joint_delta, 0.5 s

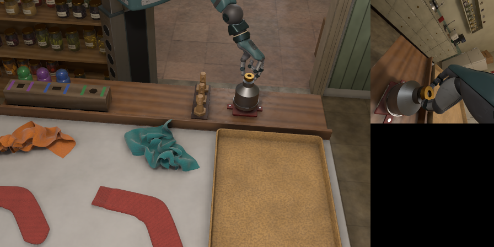R joints -1 53 69 18 -26, 794 15 174, 10 -26 -96, 93 37 0, 20, tips 15 22 124, 15 71 126, 7 45 63. Torso joints 701. Base. Camera 1662 -960 1163, -57 43 -70, 60 80 0

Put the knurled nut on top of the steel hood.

R501508494503523485t501508499i501492499m500500500 B500500500
